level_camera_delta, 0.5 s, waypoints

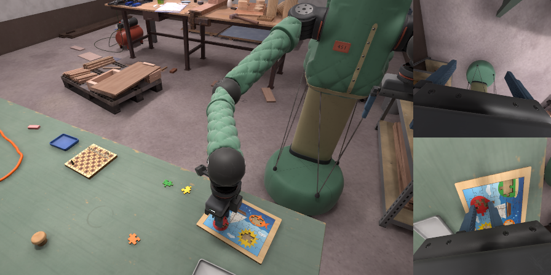R 44 607 384, 0 100 0, 53 0 85, 28. L 526 402 578, 0 100 0, -89 0 45, 110. Camera 637, 0 63 77, 100 0 0

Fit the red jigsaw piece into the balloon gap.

R500506500500500500497 L500500500500500500500
